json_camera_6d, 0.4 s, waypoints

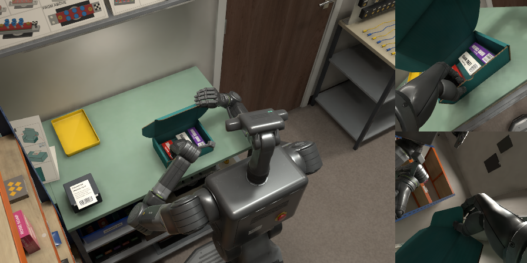R -2 -118 1713, -95 16 -25, 22 -20 -95, 24, tips 20 30 124, 20 72 125, 4 66 124, -12 63 122, -28 65 109. L -61 109 1754, -3 59 81, 37 76 -54, 0, tips 15 -40 123, 20 -52 125, 2 -51 124, -12 -49 122, -27 -50 109. Base. Camera 2360, 2 -62 -78
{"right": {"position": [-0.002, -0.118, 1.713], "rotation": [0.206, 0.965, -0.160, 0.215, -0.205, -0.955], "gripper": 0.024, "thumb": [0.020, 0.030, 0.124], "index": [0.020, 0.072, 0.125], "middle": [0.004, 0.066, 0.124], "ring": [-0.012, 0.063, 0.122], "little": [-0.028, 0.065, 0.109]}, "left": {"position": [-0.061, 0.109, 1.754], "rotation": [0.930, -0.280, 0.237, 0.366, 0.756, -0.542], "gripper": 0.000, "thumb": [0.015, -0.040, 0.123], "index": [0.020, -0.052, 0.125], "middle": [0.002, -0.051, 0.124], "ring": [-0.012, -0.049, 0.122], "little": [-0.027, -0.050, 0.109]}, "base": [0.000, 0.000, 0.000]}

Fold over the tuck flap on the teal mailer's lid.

{"right": {"position": [-0.003, -0.108, 1.717], "rotation": [0.113, 0.983, 0.147, 0.249, 0.115, -0.962], "gripper": 0.027, "thumb": [0.015, 0.025, 0.124], "index": [0.021, 0.068, 0.125], "middle": [0.004, 0.068, 0.125], "ring": [-0.012, 0.069, 0.122], "little": [-0.027, 0.071, 0.109]}, "left": {"position": [-0.060, 0.117, 1.761], "rotation": [0.929, -0.281, 0.240, 0.369, 0.747, -0.553], "gripper": 0.000, "thumb": [0.021, -0.079, 0.100], "index": [0.019, -0.030, 0.114], "middle": [0.004, -0.042, 0.119], "ring": [-0.011, -0.044, 0.119], "little": [-0.027, -0.050, 0.109]}, "base": [0.000, 0.000, 0.000]}
